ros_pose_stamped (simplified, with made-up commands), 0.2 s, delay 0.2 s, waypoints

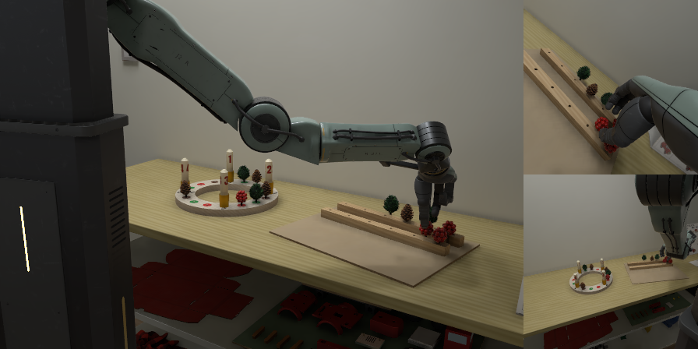R 435 -632 86, 15 -3 -99, 96 -23 15, 43, tips 19 25 149, 31 87 150, 8 88 150, -13 48 80. Base. Camera -813 -559 506, 93 26 -26, 27 -96 1
pose: {position: {x: 0.4350, y: -0.6319, z: 0.0861}, orientation: {x: 0.783, y: 0.618, z: 0.049, w: 0.060}}
gripper: {position: 0.0434}
thumb: {thumb_x: 0.0192, thumb_y: 0.0250, thumb_z: 0.1487}
index: {index_x: 0.0306, index_y: 0.0875, index_z: 0.1499}
middle: {middle_x: 0.0083, middle_y: 0.0875, middle_z: 0.1498}
ring: {ring_x: -0.0134, ring_y: 0.0480, ring_z: 0.0795}
base: {forward: 0.0000, left: 0.0000, turn_left: 0.000}

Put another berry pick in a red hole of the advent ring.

pose: {position: {x: 0.4353, y: -0.6318, z: 0.0631}, orientation: {x: 0.783, y: 0.617, z: 0.047, w: 0.060}}
gripper: {position: 0.0432}
thumb: {thumb_x: 0.0193, thumb_y: 0.0264, thumb_z: 0.1487}
index: {index_x: 0.0305, index_y: 0.0864, index_z: 0.1499}
middle: {middle_x: 0.0082, middle_y: 0.0868, middle_z: 0.1498}
base: {forward: 0.0001, left: 0.0000, turn_left: -0.001}
